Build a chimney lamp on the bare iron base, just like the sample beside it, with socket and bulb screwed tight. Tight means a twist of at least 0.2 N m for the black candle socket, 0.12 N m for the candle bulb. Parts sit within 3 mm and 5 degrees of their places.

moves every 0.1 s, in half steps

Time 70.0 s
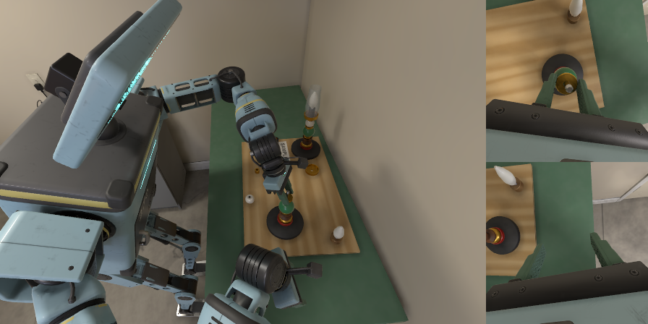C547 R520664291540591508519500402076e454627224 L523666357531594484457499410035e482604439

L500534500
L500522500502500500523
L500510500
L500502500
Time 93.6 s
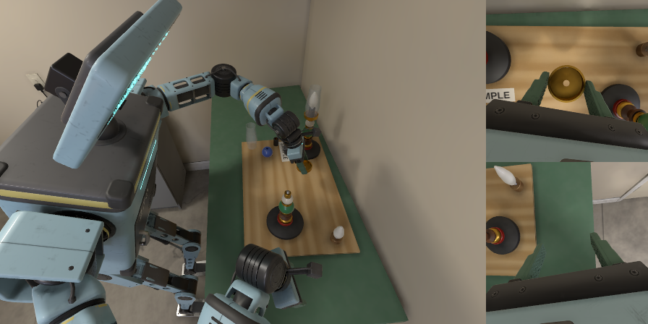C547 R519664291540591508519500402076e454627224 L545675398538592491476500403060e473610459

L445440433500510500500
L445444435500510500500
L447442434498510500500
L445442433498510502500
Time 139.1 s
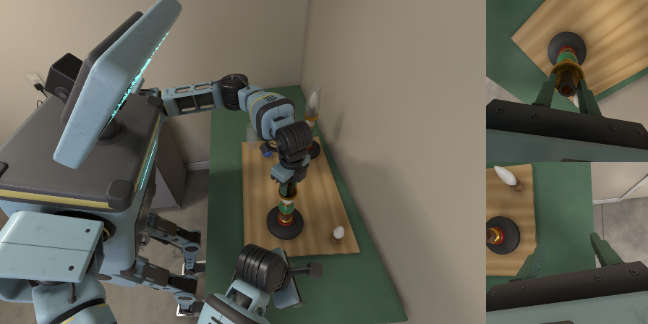C547 R519664291540591508519500402076e454627224 L522653357500600500577500564036e485603425

L500500500500458500500e498492502
L500500500500418500500
L500500500500398500500
L500502500500396500500
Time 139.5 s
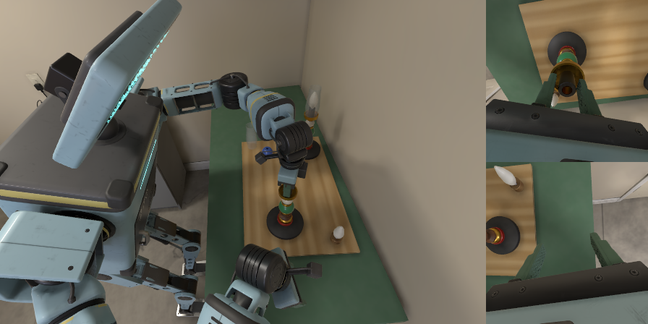C547 R519664291540591508519500402076e454627224 L522653357500600500526500597036e485602425

L500500500500398500500
L500500500498396500500
L500500500498396500500
L500500500500396500500
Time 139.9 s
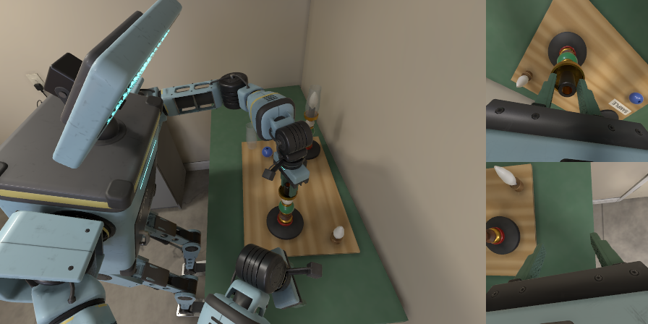C547 R519664291540591508519500402076e454627224 L522653357500600500450500587036e485602425

L500500500500396500500
L500500500500402500500
L500500500500440500500
hold
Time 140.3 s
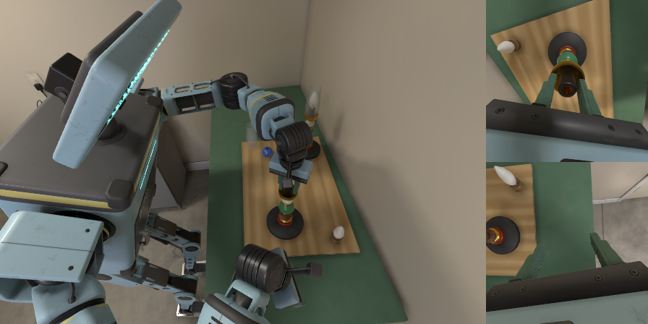C547 R519664291540591508519500402076e454627224 L522653357500600500411500547036e485602425

hold
L500500500500500500481
hold
hold
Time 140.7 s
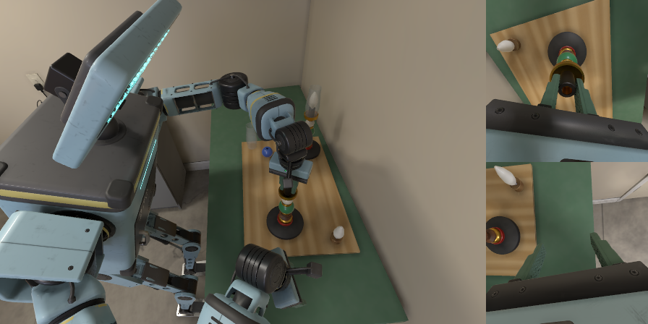C547 R519664291540591508519500402076e454627224 L522653357500600500411500546025e485602425

hold
L500500500498508500500
L500500500500544500500
L500500500500584500500
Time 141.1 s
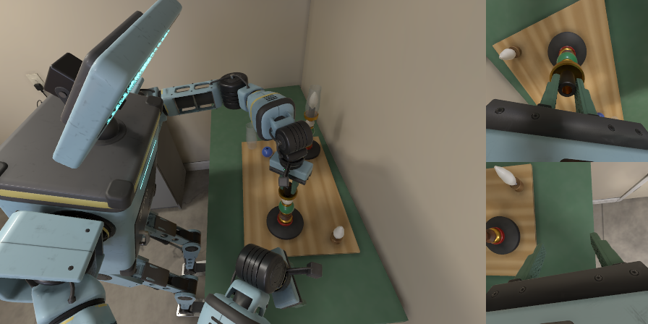C547 R519664291540591508519500402076e454627224 L522653357500600500418500558026e485602425

L500500498500602500500
L500500500500604500500
L500500500500606498500
L500500500500606498500
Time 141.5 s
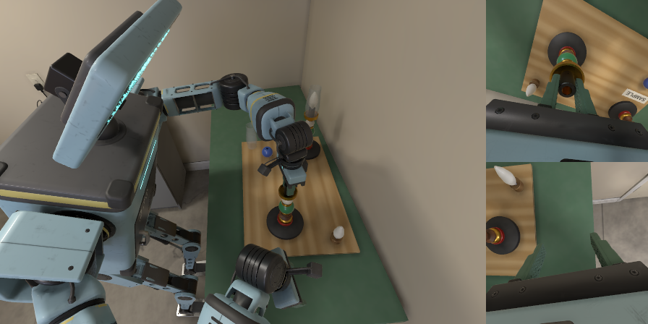C547 R519664291540591508519500402076e454627224 L522653357500600500481500598025e485603425

L500500500500606500500
L500500500500600500500e500494500
L502500500500562498500
L502500500500522500500
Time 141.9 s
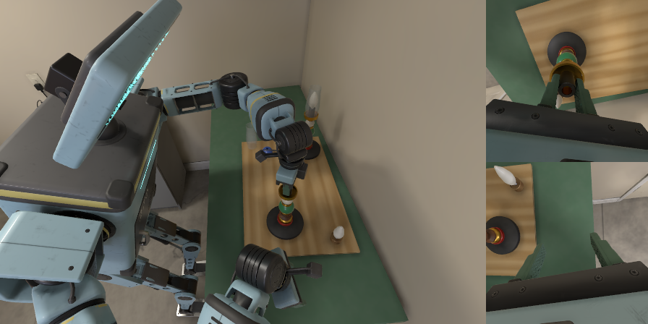C547 R519664291540591508519500402076e454627224 L522653357500600500545500589026e485602425

hold
hold
L500500500500548500500
L500500500500586500500
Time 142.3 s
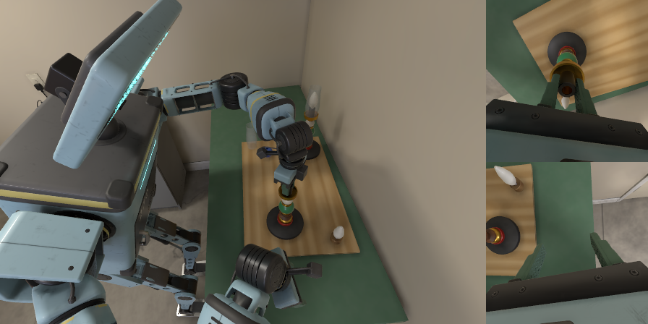C547 R519664291540591508519500402076e454627224 L522653357500600500565500576026e485602425

L500500500500564500500
L500500500500524500500
hold
hold
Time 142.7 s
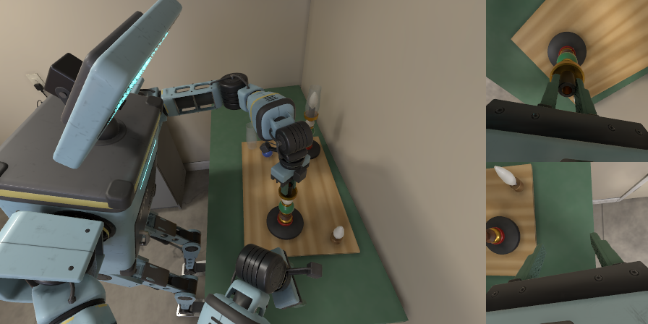C547 R519664291540591508519500402076e454627224 L522653357500600500578500563026e485602425

L500500500500502500523
hold
hold
hold
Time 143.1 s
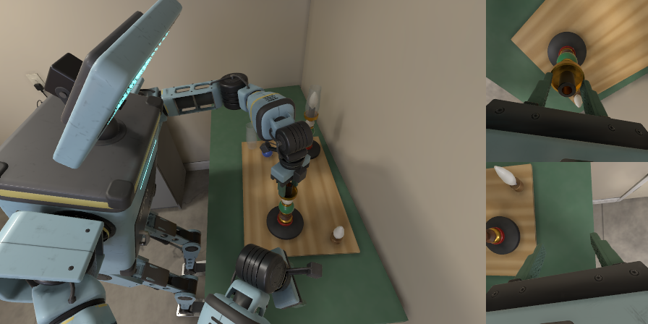C547 R519664291540591508519500402076e454627224 L522653357500600500578500562049e485602425

R502500502500500500497 L500496500
R517504515500500502497 L500476500
R533510535500498502500 L500452500500498500500
R550516554500496500500e552510550 L499444506498492500500
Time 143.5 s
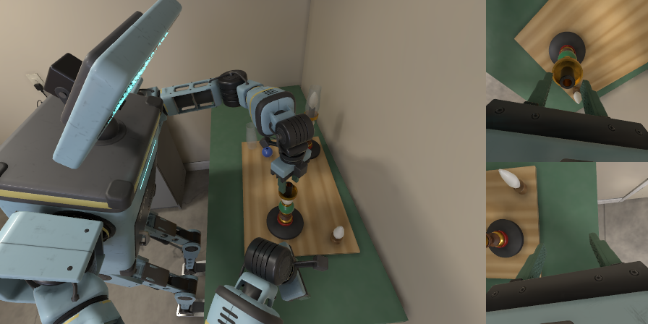C547 R524666297539592509520501402073e458628228 L522646357500600500577500563049e485600425

R564518564500496498494 L498450513498484498500
R570518571500496500500 L499468518498474498500
R570520573500496500497 L498486525496462499503
R572520572500494500500 L498496533495450497500
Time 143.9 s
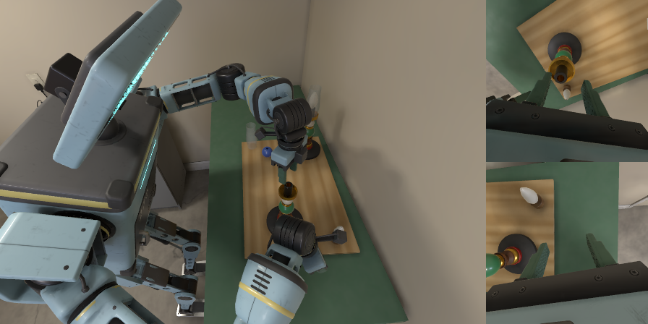C547 R538670310539592510523501403064e471631244 L522640361501600498564501577052e484596429

R572520572500494500496 L497498539493440495500
R572518574500496498500 L496496547491428496500
R570520573500496498497 L496496556491418496500
R570520571500496498500 L497496560491412496500
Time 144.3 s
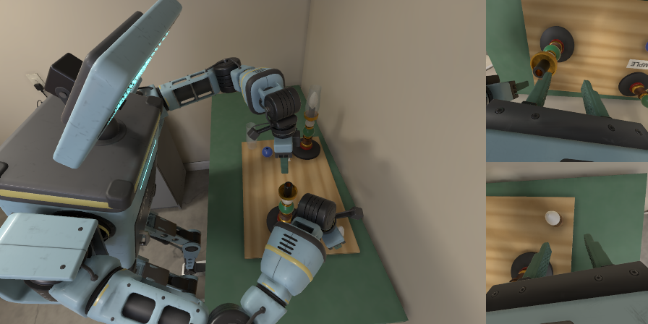C547 R555675328538592511527500404057e481632263 L521639373508599495508505600052e481597442

R565518565500496500500 L497496560491410496504e475492562
R550512550 L495496562491408494500
R534508532502498498500 L495494562491408494500
R517506515 L495496562489410496500
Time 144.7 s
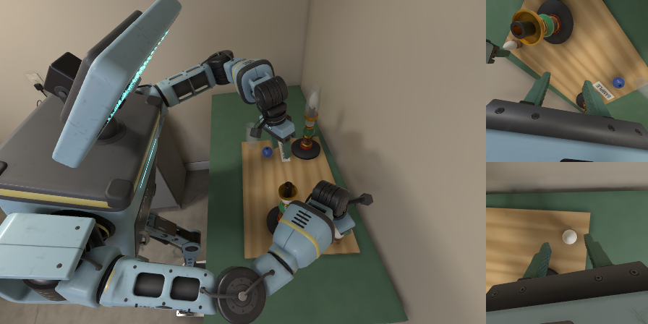C547 R565678338538592512529500404057e485630281 L520638387517599496443513581056e475595455

L495494560487410496500
L495494562485408497500
R500500500 L495494562483410495503
L495496562479412496500e461502552
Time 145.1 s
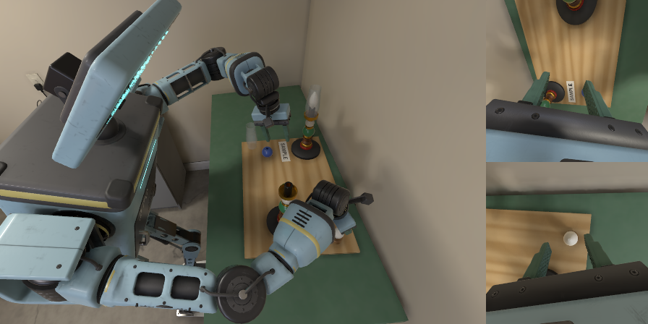C547 R565678338538592512529500404057e485629282 L519637398522598498408521533058e468596466

L495496560475412494500e457504553
L497494560473414495500e454506551
L497494560473414495500
L495494560473412495500
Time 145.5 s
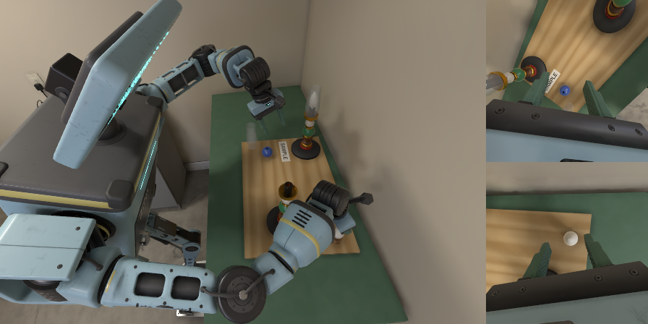C547 R565678338538592512529500404057e485630281 L517636413530595495413525457059e458598477

L495496560471414495500
L497496560473416495500
L497496560473418495500
L497496553477426494500e458502528
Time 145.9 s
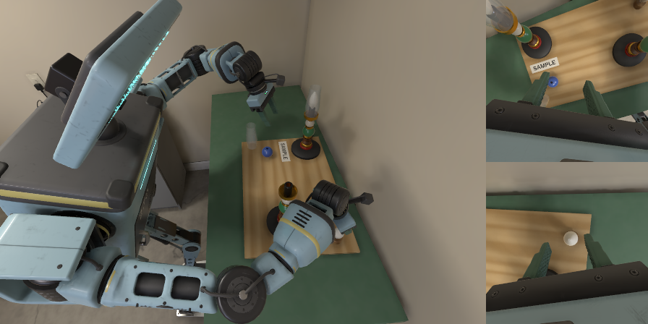C547 R565678338538592512529501404057e485630281 L516635427537593496458513410059e448600485

L496496547479434496500
L497496537483446497500
L497500531487458498500
L498498523489470498500
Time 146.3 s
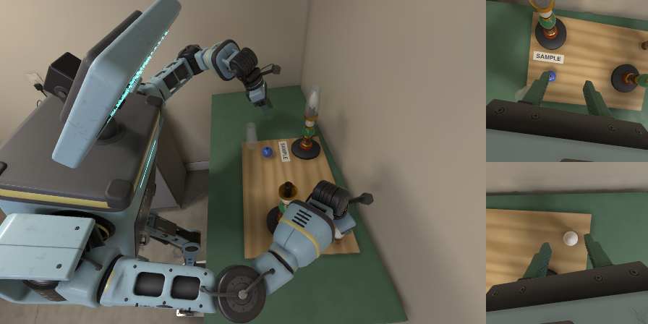C547 R565678338538592512529500404057e485629282 L516634434540592500495502400059e442601488

L499498514494480499500
L499500506498490498500
hold
hold
L500500500
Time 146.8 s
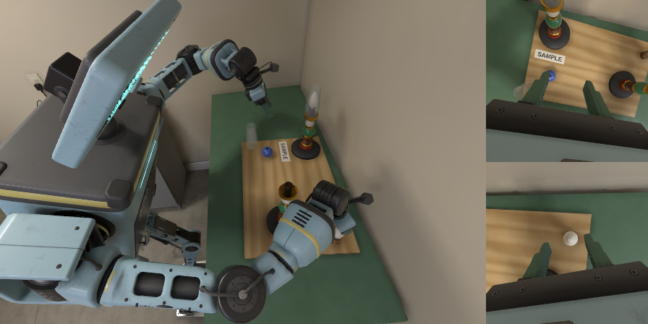C547 R565678338538592512529500404057e485629282 L516634436541591501501500400059e440601489

R502504500
R508520501
R513540502
R510552500
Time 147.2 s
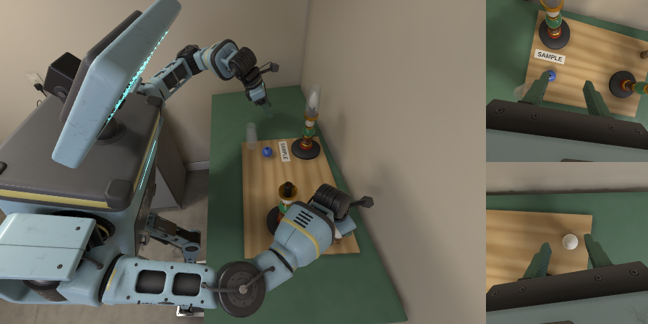C547 R567684338538592512529501404057e485631284 L516634436541591501501500400059e440601489

R506556499
R502556500
R500554502
R500542500
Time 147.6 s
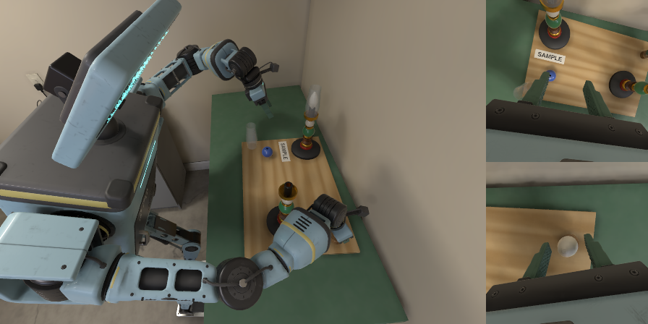C547 R567696338538592512529500404057e484635288 L516634436541591501501500400059e440601489

R500528500
R500514500
hold
hold
R500500500500500500471
